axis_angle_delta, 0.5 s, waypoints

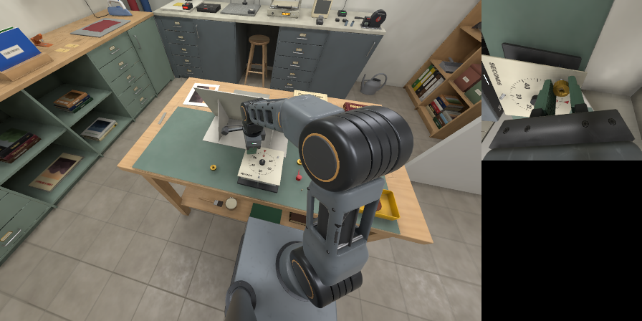R 423 247 110, 1 0 -100, 93 36 0, 25. Camera 9 184 630, 55 14 -83, 25 -97 0

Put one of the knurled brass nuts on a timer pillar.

position: 0.0 0.0 -1.3; gripper: 2.1
